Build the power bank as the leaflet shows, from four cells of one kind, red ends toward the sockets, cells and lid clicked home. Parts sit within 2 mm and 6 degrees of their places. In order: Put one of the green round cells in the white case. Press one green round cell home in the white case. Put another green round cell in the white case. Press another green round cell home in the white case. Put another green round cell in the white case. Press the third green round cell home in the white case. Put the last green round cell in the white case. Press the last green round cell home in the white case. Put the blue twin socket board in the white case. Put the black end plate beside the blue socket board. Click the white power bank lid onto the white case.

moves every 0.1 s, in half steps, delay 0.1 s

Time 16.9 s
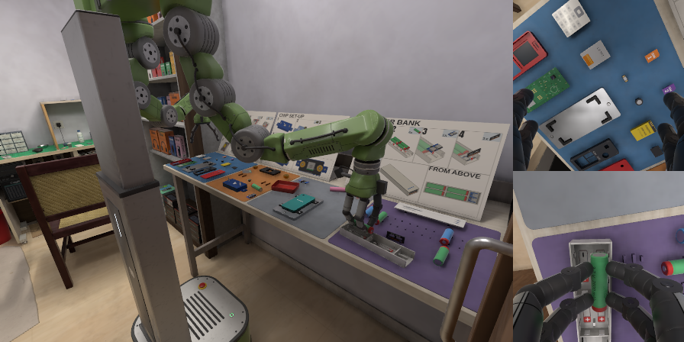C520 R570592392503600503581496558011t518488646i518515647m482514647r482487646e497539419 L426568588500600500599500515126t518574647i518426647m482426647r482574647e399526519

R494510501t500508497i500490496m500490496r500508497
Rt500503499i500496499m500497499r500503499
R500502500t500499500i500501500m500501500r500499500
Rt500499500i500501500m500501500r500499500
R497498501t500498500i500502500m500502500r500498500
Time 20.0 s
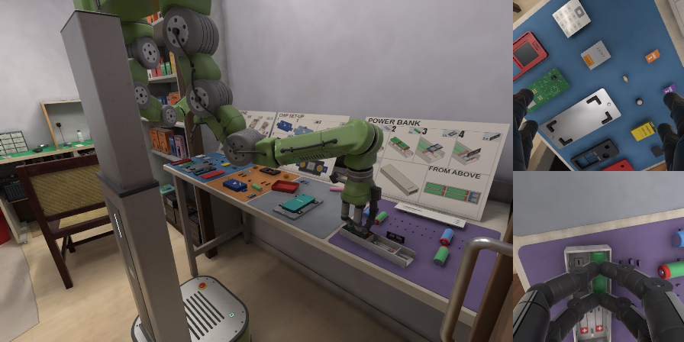C520 R570595393512599508581486557000t519496646i518508647m482507646r482494646e493542420 L426568589500600500599500515126t518574647i518426647m482426647r482574647e399526519

Rt500506498r500508497
Rt500507498i500490496m500491497
hold
R496500500t500505498i500492497m500493498r500506498
R496480500t500496499i500500498m500501499r500498499
R489456510t500487500i500509500m500510501r500489501
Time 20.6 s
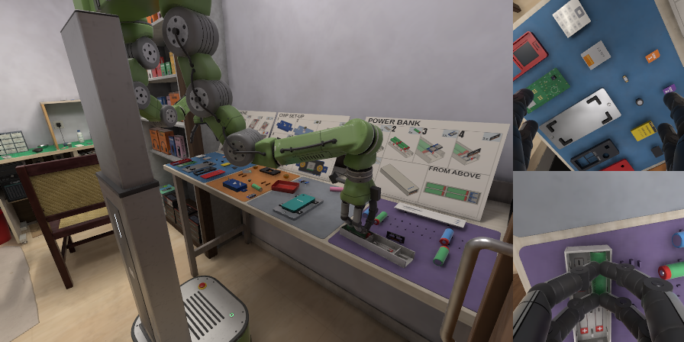C520 R569594393511599508581486557000t518496647i518508647m482507646r482494646e493542420 L426568589500600500599500515126t518574647i518426647m482426647r482574647e399526519

R475438529t500485500i500512500m500513501r500486501
R453446553499500502500m500511501
R434468577498502503500
R424488589498502503500
R422496593499500506500
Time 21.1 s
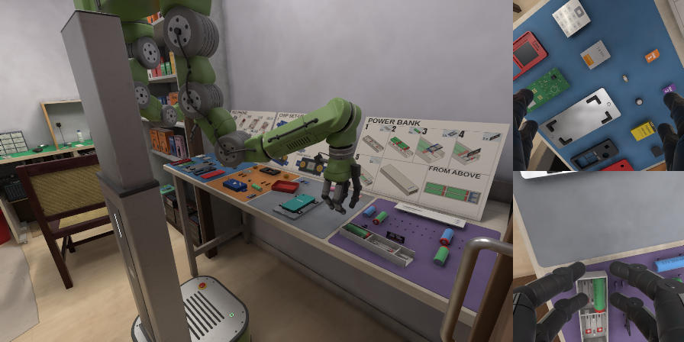C520 R559583406511599506582488556023t518480647i518519647m482519647r482480647e485544425 L426568588500600500599500515126t518574647i518426647m482426647r482574647e399526519

R422500593499500506500
R422502593499502506500
R422500593
R421500594500502504500
R421500594499502506500
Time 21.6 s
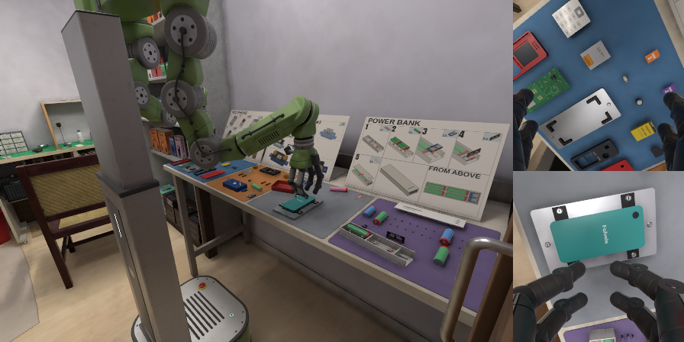C520 R538583431507600504583492556024t518480647i518520647m482520647r482480647e464546434 L426568589500600500599500515126t518574647i518426647m482426647r482574647e399526519

R422500593499500506500
R422500593499500506500
R423500591
R423502591500502504500
R423500591501502506500
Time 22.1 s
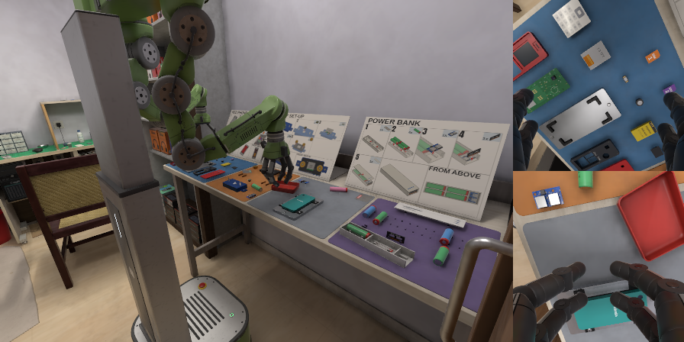C520 R518583456504600501584496555024t518480647i518520647m482520647r482480647e449546430 L426568589500600500599500515126t518574647i518426647m482426647r482574647e399526519

R426502586501502506500
R434506577
R444514564501500503500
R456526548
R472532530502500504500
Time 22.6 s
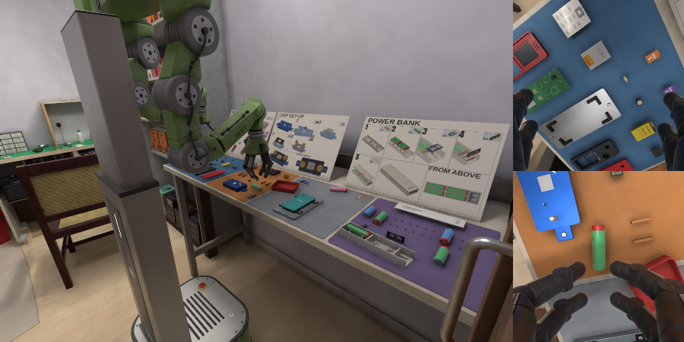C520 R501585476502600499584499554024t518480647i518520647m482520647r482480647e451547422 L426568589500600500599500515126t518574647i518426647m482426647r482574647e399526519

R487532513
R496524502
hold
hold
hold
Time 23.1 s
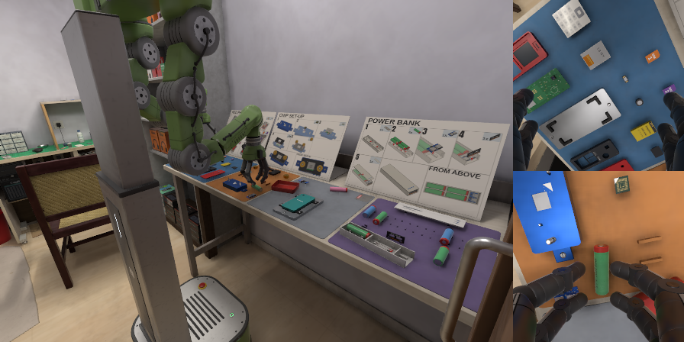C520 R498591479500600500584500554024t518480647i518520647m482520647r482480647e451548421 L426568589500600500599500515126t518574647i518426647m482426647r482574647e399526519

hold
hold
R499500497
hold
R499500497
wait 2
R502514504
R502528508
R500530507
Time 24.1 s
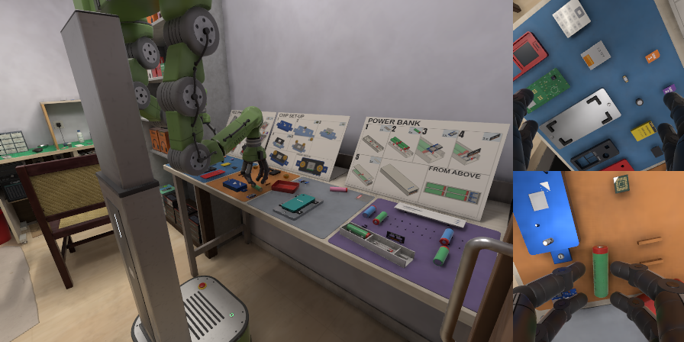C520 R499593479500600500584500554024t518480647i518520647m482520647r482480647e451548421 L426568589500600500599500515126t518574647i518426647m482426647r482574647e399526519

R501522503
R499514497
R499506497t500503500i500497500m500497500r500504500
Rt500505500i500495500m500494500r500506500
R498502499t500505500i500495500
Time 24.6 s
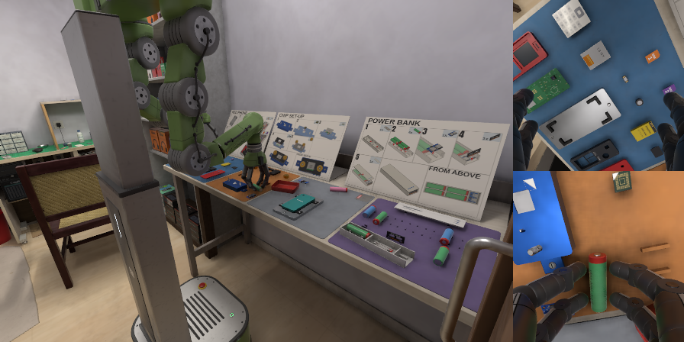C520 R499598480500600500584500554021t518482647i518518647m482519647r482482647e451548421 L426568589500600500599500515126t518574647i518426647m482426647r482574647e399526519

Rt500505500i500495500m500494500r500506500
Rt500501500i500499500m500498499r500502499
Rt500504498i500494497m500493497r500507497
Rt500507497i500489495m500488495r500512495
Rt500509496i500487494m500486494r500514494
Ri500488496
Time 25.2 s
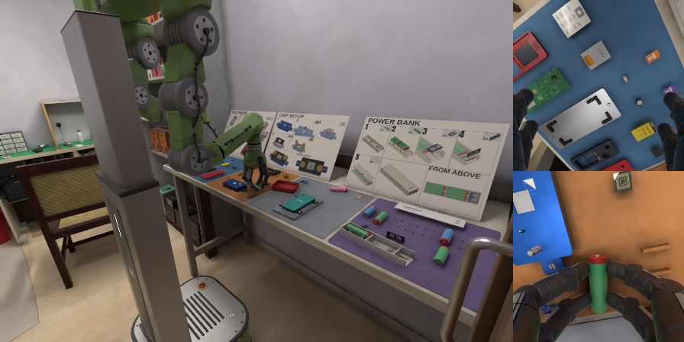C520 R499598480500600500584500554014t518485646i518515646m482515647r482485647e451548421 L426568589500600500599500515126t518574647i518426647m482426647r482574647e399526519

R499496497m500487495
R499476497
R499452497i500488495
R498442499
R500446500
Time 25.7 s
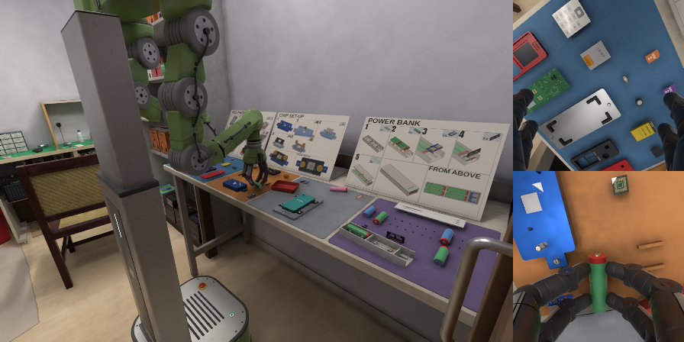C520 R499593480500600500584500554013t518486646i518514646m482514646r482486646e452548421 L426568589500600500599500515126t518574647i518426647m482426647r482574647e399526519

R500466500
hold
hold
hold
R499498497
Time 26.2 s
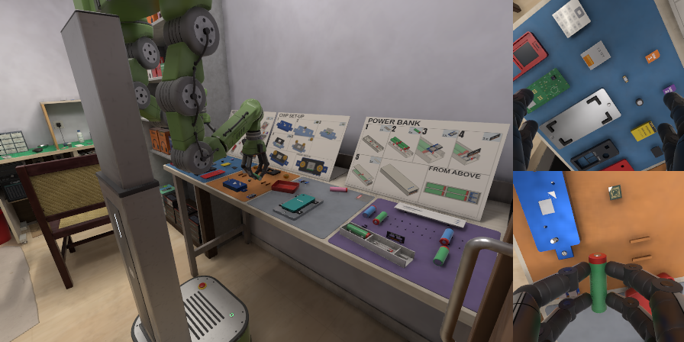C520 R499586480500600500584500554013t518486646i518514646m482514646r482486646e453548423 L426568589500600500599500515126t518574647i518426647m482426647r482574647e399526519

B499494500
B498482500
R502500497500500500500 B496469500
B494459500
B493450501
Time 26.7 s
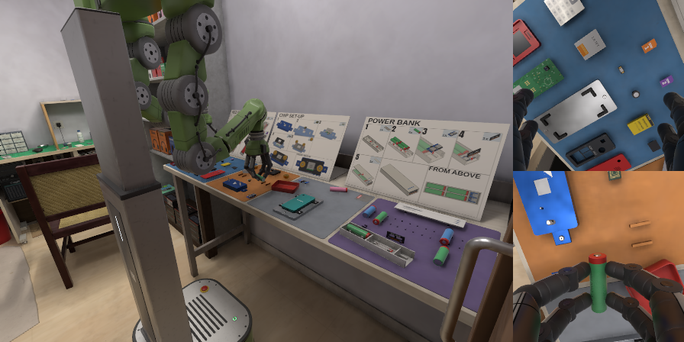C520 R504586474500600499584500554013t518486646i518514646m482514646r482486646e457548418 L431569583501600500599500515126t518574647i518426647m482426647r482574647e403526514

R504500490 B492444501
B491441500
B491441500
B492444501
B493450501
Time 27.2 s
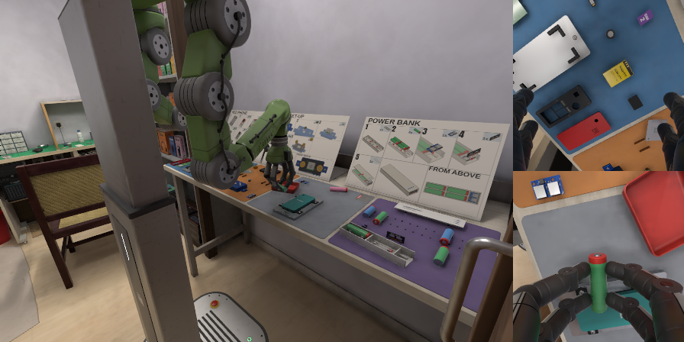C520 R523586448500600500584500554013t518486646i518514646m482514646r482486646e475548394 L450568556500600500599500515126t518574647i518426647m482426647r482574647e420526490

B494458500
B496468500
B498480500
hold
hold
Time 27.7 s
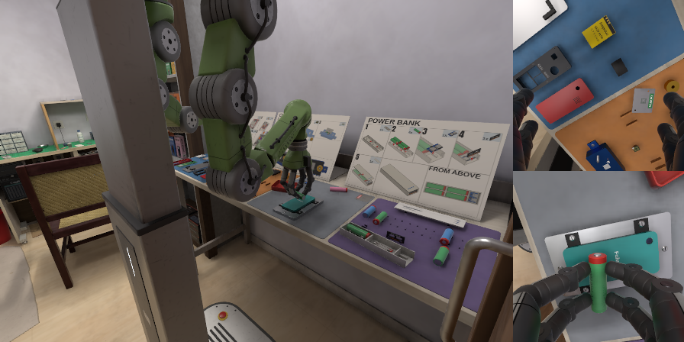C520 R534586433499600500584500554013t518486646i518514646m482514646r482486646e488548377 L461568541500600501599500515126t518574647i518426647m482426647r482574647e433526474

hold
hold
hold
hold
hold
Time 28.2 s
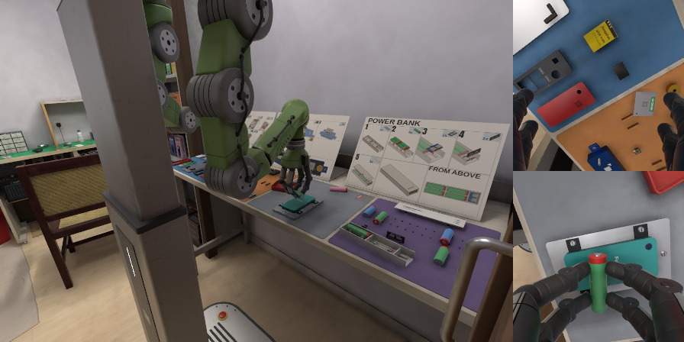C520 R533586435500600500584500554013t518486646i518514646m482514646r482486646e488548377 L459569543500600500599500515126t518574647i518426647m482426647r482574647e433526474

hold
R497498501
hold
R500498496500496500500
R514500481500484500500
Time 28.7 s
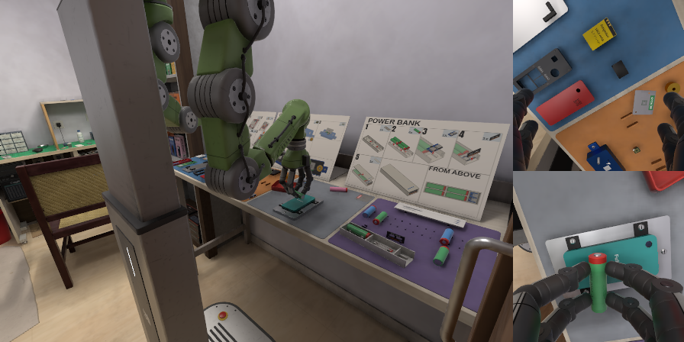C520 R533586434500600500584500554013t518486646i518514646m482514646r482486646e488548377 L460569543500600500599500515126t518574647i518426647m482426647r482574647e433526473

R527500465500466500500
R537500452500446500500
R543500446500430500500
R544500447500420500500
R543498446499414497500
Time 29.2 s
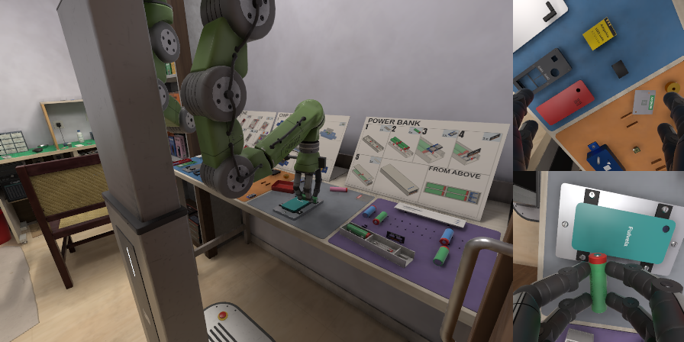C520 R542586424499600500552500586013t518486646i518514646m482514646r482486646e485546378 L460568543500600500599500515126t518574647i518426647m482426647r482574647e433526473

R541498450499412497500
R539500452498412499500
R538500453498412499500
R537498455498412499500
R535498456498410499500
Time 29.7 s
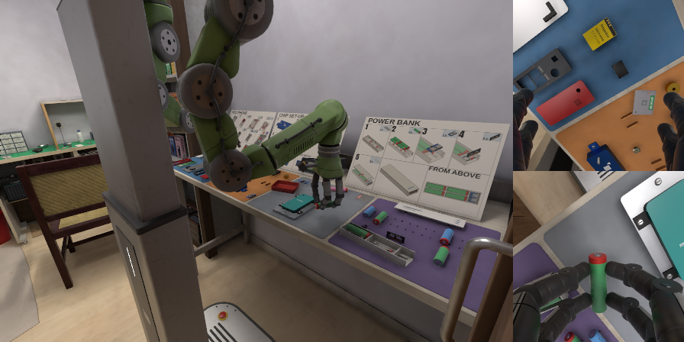C520 R553586411500600500473500596013t518486646i518514646m482514646r482486646e484544383 L460568543500600500599500515126t518574647i518426647m482426647r482574647e433526473

R535500456498410499500
R535500456501412498500
R535500456501412498500
R537502455498410499500
R538504453498410499500
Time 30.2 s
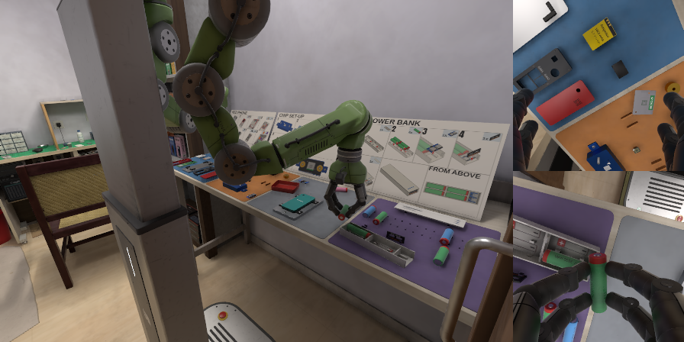C520 R563586400499600501411499545013t518486646i518514646m482514646r482486646e488541387 L460568543500600500599500515126t518574647i518426647m482426647r482574647e433526473

R539506452499412497500
R539506452499416497500
R538508453498422499500
R537510455498432499500
R535510456501442498500
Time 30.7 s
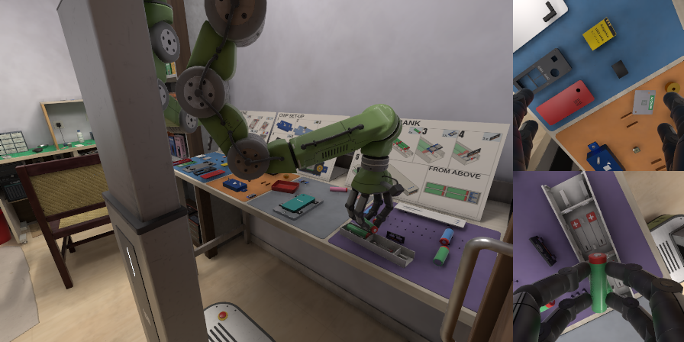C520 R574589387499600500405499470013t518486646i518514646m482514646r482486646e497539388 L460568543500600500599500515126t518574647i518426647m482426647r482574647e433526473

R531508461501454498500
R526506466498470499500
R517504476498484499500
R507502488
hold
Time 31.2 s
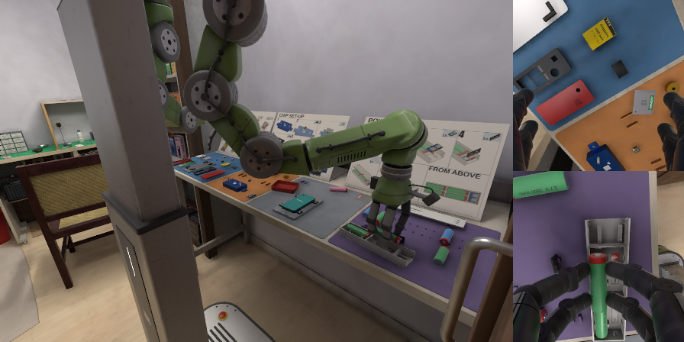C520 R581591379499600500418500443013t518486646i518514646m482514646r482486646e505538387 L460568543500600500599500515126t518574647i518426647m482426647r482574647e433526473

R498498499
hold
R497500498502500497500
R492508497509498485500
R489514498515500476500
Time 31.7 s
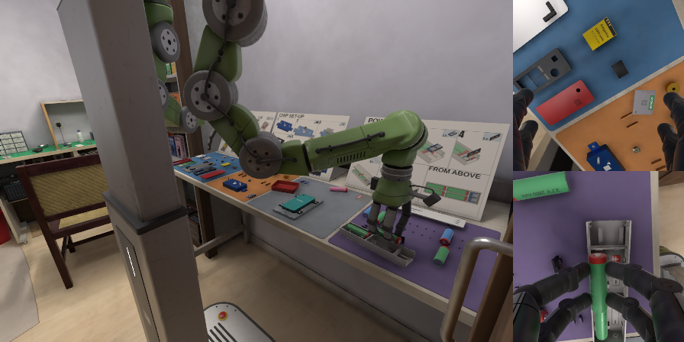C520 R581591378502600501418502443013t518486646i518514646m482514646r482486646e505539387 L460568543500600500599500515126t518574647i518426647m482426647r482574647e433526473

R491512499511500483500
R496508500504500493500t500506498i500491497m500491497r500509497
Rt500502499i500497499m500497499r500503499
R498504499t500499500i500501500m500501500r500499500
R498500499t500499500i500501500m500501500r500499500
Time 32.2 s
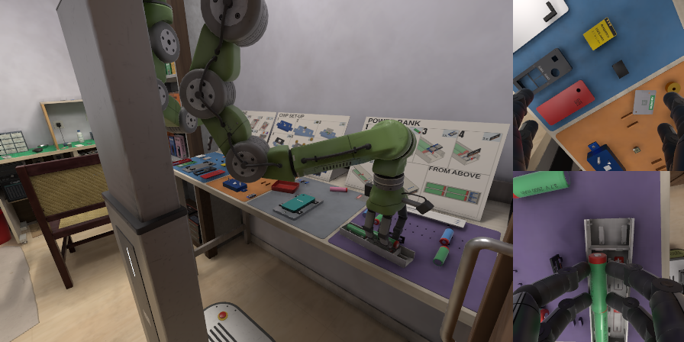C520 R580594379512599508419514443014t518485646i518515646m482515647r482485647e498541388 L460568543500600500599500515126t518574647i518426647m482426647r482574647e433526473

R498496499t500498500i500502500m500502500r500498500
R497490498m500502500r500498500
R497488498t500503500i500497500m500496500r500504500
R497484498i500495500r500505500
R497484498t500504500m500495500r500505500
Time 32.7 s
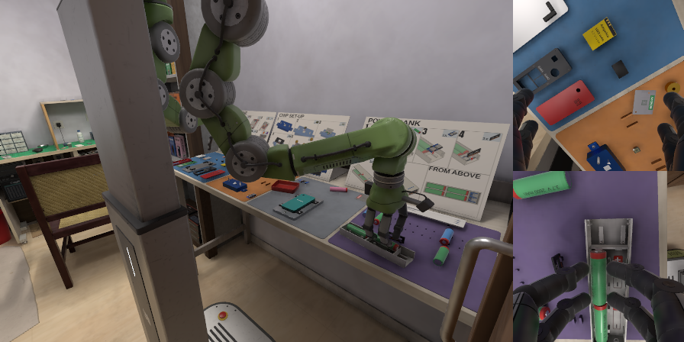C520 R580592378512599508419514443014t518485646i518515646m482515647r482485647e497541388 L460568543500600500599500515126t518574647i518426647m482426647r482574647e433526473

Rt500504500i500495500m500495500r500505500
Rt500504500i500495500m500495500r500505500
Rt500504500i500495500m500495500r500505500
Rt500504500i500495500m500495500r500506500
Rt500504500i500496500m500496500
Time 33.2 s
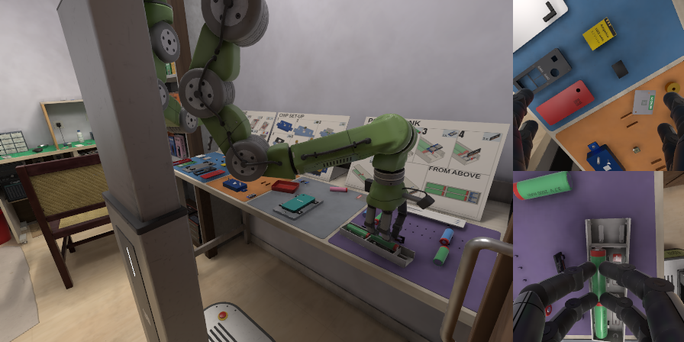C520 R579591378512599508419514443001t518491646i518508647m482508647r482492647e497540388 L460568543500600500599500515126t518574647i518426647m482426647r482574647e433526473

R498502499t500504500i500497500
R498506499t500506497i500490495m500489495r500510495
R498510499t500506497i500489495m500488495r500512495
R498510499t500503498i500493497m500492497r500507497
R498510499r500507497
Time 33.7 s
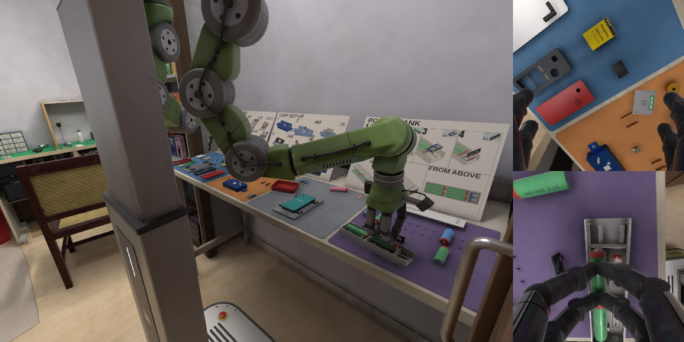C520 R579592378512599508419514443000t518494646i518505646m482506647r482494647e497540388 L460568543500600500599500515126t518574647i518426647m482426647r482574647e433526473

R498514499
R498518499i500494498m500493497
R498518499r500506497
R498514499502500501500i500495498m500494497
hold
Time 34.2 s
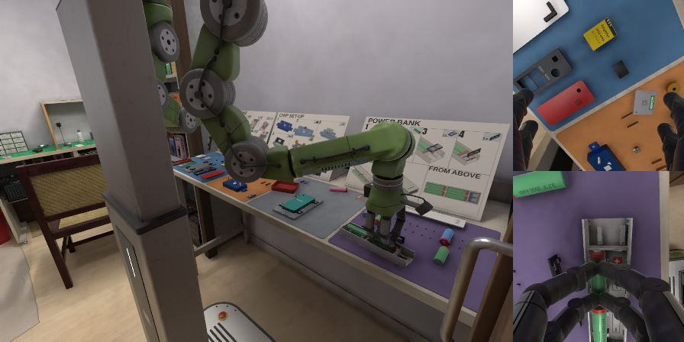C520 R579594378512599508419515443000t518493646i518505647m482506647r482494647e497541388 L460568543500600500599500515126t518574647i518426647m482426647r482574647e433526473

Rt500503499
hold
R498506499i500496498m500495498r500506498
R498488499t500498499i500501499m500500499r500500499
R502468497499508502500t500491500i500510500m500510500r500490500
R527464486498536503500t500487500i500515500m500515500r500485500
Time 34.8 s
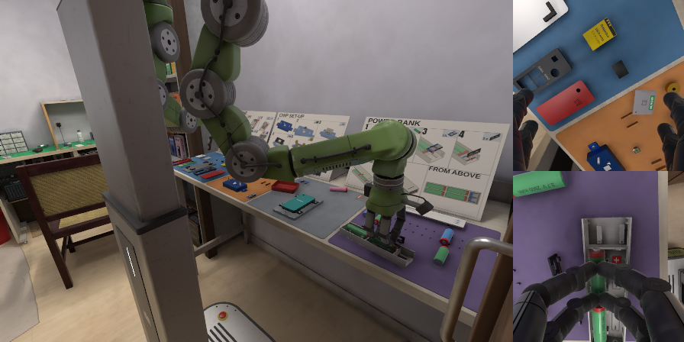C520 R579593378511599508419514444000t518491646i518506646m482507646r482493646e497541388 L460568543500600500599500515126t518574647i518426647m482426647r482574647e433526473

R547474477497564505500
R554486474497582508500
R554494474499588509500m500503500
R552498476499590509500
R550498477500588507500r500501500
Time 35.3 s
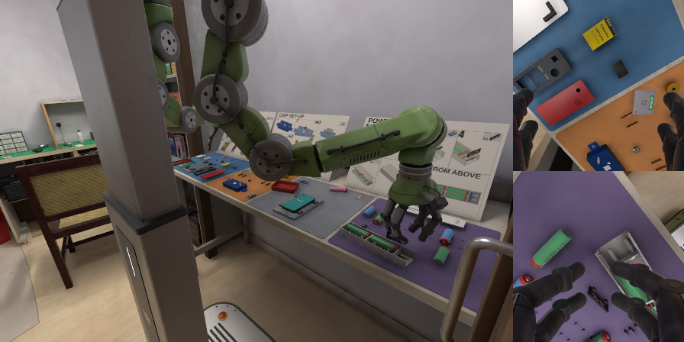C520 R592588372507600500400507505025t518480646i518521646m482521647r482479647e511540386 L460568543500600500599500515126t518574647i518426647m482426647r482574647e433526473

R545498476501580506500m500499500r500501500
R541500479503570507500i500499500
R540502480504560505500
R535504482502548504500
R526510485502532501500
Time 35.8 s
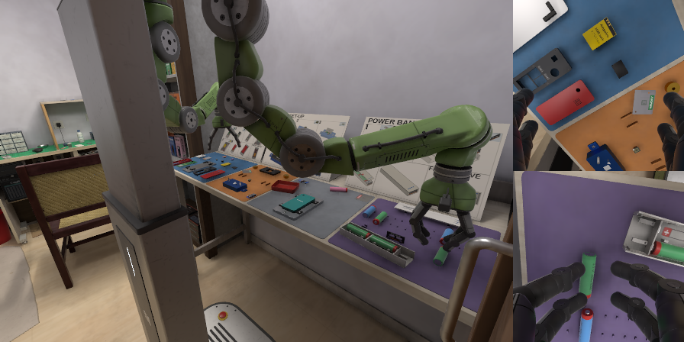C520 R604589367500600500425500566025t518479646i518520646m482520647r482480647e528537382 L460568542500600500599500515126t518574647i518426647m482426647r482574647e433526473

R517514492500516500500
R507508497498506499500
R500500500499502497500
hold
hold
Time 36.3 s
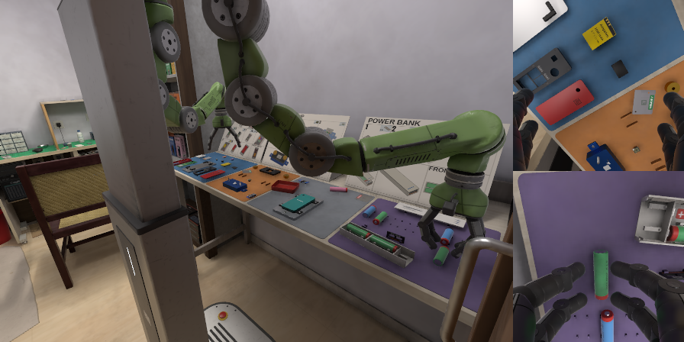C520 R608591365500600500433500574025t518479646i518520646m482520647r482480647e532536381 L460568542500600500599500515126t518574647i518426647m482426647r482574647e433526473

hold
R498500499
R500514504
R501526510
R500526507
R498522503
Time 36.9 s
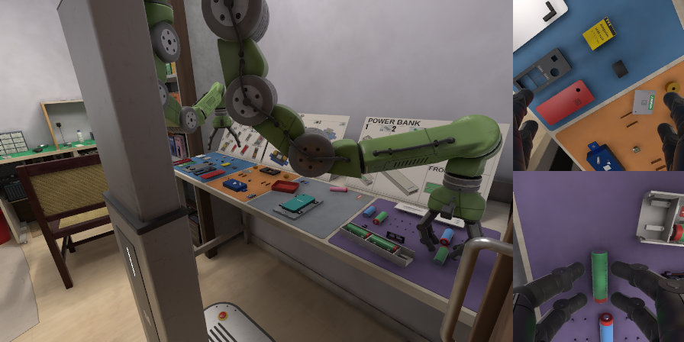C520 R608594366500600500433500574024t518479646i518520646m482520647r482480647e532537381 L460568542500600500599500515126t518574647i518426647m482426647r482574647e433526473

R497514501500500500500
R497506498t500502500i500498500m500497500r500503500
R498502499t500504500i500496500m500495500r500505500
Rt500504500i500496500m500495500r500505500
Rt500504500i500496500m500495500r500505500
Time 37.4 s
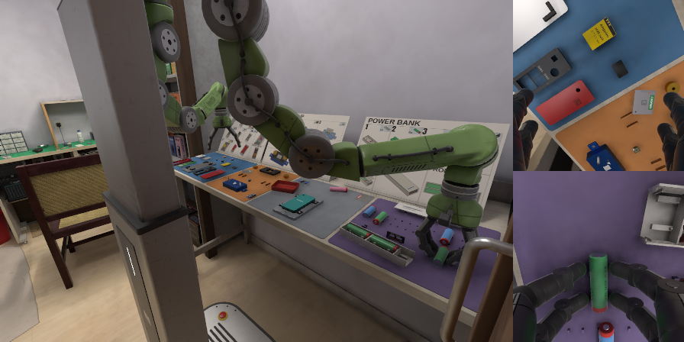C520 R608598367500600500433500574021t518481646i518518646m482518647r482482647e532537381 L460568542500600500599500515126t518574647i518426647m482426647r482574647e433526473

Rt500504500i500496500m500495500r500505500
Rt500504500i500500501m500500499r500500499
Rt500502499i500496498m500494498r500505498
Rt500505498i500490496m500489496r500511496
Rt500508496i500486494m500485494r500514495
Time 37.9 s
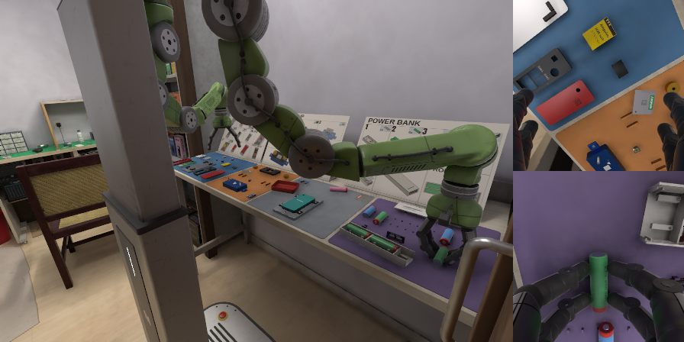C520 R608598367500600500433500574015t518485647i518516647m482516647r482484647e532537381 L460568542500600500599500515126t518574647i518426647m482426647r482574647e433526473

hold
Rm500487495
hold
hold
R497498501
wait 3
R498476499
R493456500500504500500
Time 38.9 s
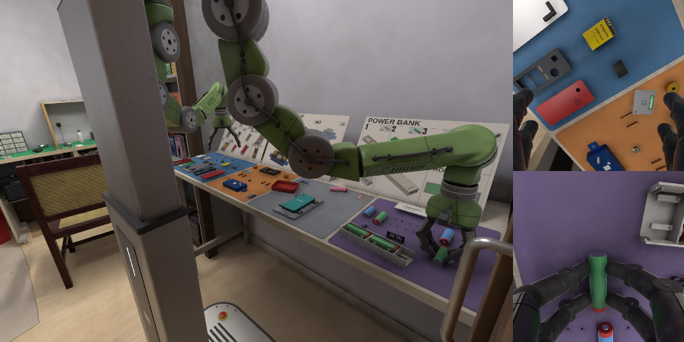C520 R608598367500600500433500574013t518486646i518514646m482514646r482485646e532538381 L460568542500600500599500515126t518574647i518426647m482426647r482574647e433526473

R471448513500528500500
R448454527500556500500
R433470536500576500500
R426486539502586501500
R426496539501590503500
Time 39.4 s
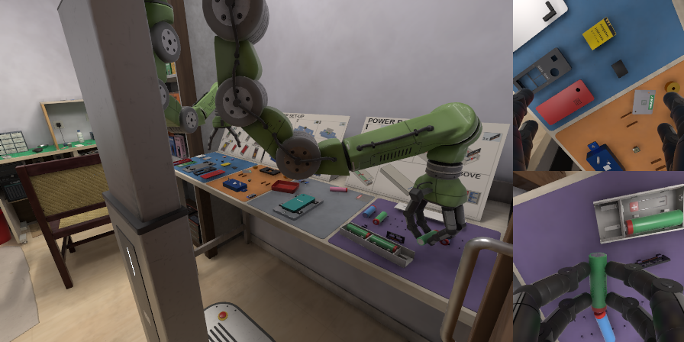C520 R599587371501600500463501593013t518486646i518514646m482514646r482485646e523539384 L460568542500600500599500515126t518574647i518426647m482426647r482574647e433526473

R430500537501590503500
R430502537501588503500
R431502535502588501500
R434502534502580501500
R435504533502572501500
